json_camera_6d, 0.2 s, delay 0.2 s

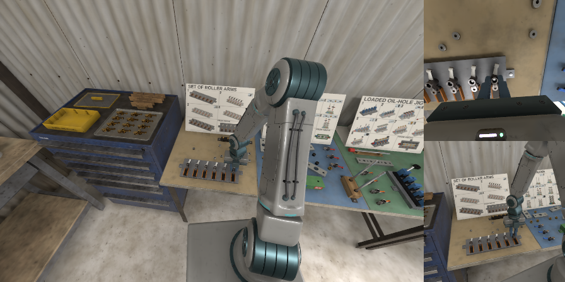R 115 145 835, 0 67 74, 99 10 -9, 16. Base. Head -4 48. Camera 756, 0 -67 -74
{"arm": {"position": [0.115, 0.145, 0.835], "rotation": [0.138, -0.733, 0.666, 0.990, 0.104, -0.091], "gripper": 0.016}, "base": [0.000, 0.000, 0.000], "head": [-0.072, 0.838]}

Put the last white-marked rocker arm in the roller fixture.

{"arm": {"position": [0.115, 0.146, 0.837], "rotation": [0.138, -0.734, 0.665, 0.990, 0.104, -0.091], "gripper": 0.031}, "base": [0.000, 0.000, 0.000], "head": [-0.072, 0.838]}
